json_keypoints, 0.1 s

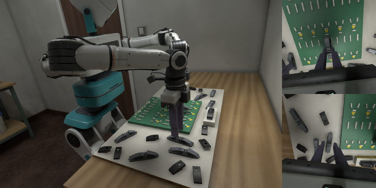R 527 -185 64, 0 0 -100, 16 99 0, 34. L 491 12 70, 0 0 -100, 4 100 0, 18. Base. Camera 667 -684 426, -44 82 -37, 89 43 -12
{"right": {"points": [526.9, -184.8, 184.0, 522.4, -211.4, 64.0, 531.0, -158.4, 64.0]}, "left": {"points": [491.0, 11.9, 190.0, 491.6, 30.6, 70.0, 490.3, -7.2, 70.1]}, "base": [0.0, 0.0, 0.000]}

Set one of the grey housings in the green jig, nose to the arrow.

{"right": {"points": [526.9, -184.7, 184.4, 522.4, -211.2, 64.4, 531.0, -158.2, 64.4]}, "left": {"points": [492.1, 11.6, 189.8, 492.3, 21.6, 69.8, 491.6, 1.2, 69.9]}}
